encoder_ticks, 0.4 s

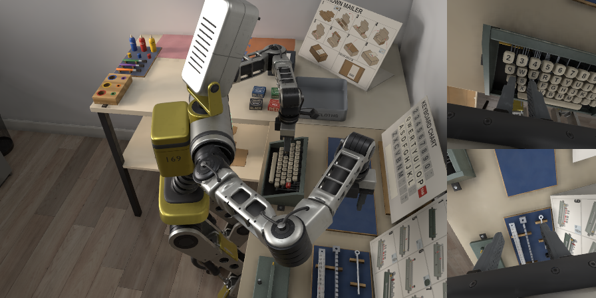R joints 115 63 -100 111 -74 98 -25, 393 -276 180, 0 0 -100, 96 -27 0, 60. L joints 83 34 -84 128 87 -96 -101, 308 85 72, 0 0 -100, -26 -97 0, 20. Torso joints 376. Base. Camera 73 -932 1051, 1 73 -69, 99 -7 -7
3362,2760,912,3315,1201,3162,1759,60,2998,2434,1096,3506,3042,961,896,20,376,0,0,2048

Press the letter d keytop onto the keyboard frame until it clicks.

3362,2760,912,3315,1201,3162,1759,60,3028,2418,1104,3327,3060,958,968,20,376,0,0,2048
